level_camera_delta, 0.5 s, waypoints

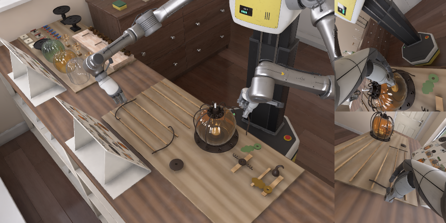R -333 1072 1232, 20 97 14, 56 0 -83, 8, tips 17 33 122, 19 68 124, 7 47 80, -11 44 71. L 215 954 962, -31 95 0, -15 -5 -99, 0, tips 19 -43 122, 19 -59 123, 7 -47 73, -11 -39 66. Base. Camera 1903, -7 69 72, 99 10 0

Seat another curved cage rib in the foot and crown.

R504518502500500500499t500501500i500500500m500500499r500500500 L480506503505501501501t501490496i502510495m500500500r500500500 B500500500
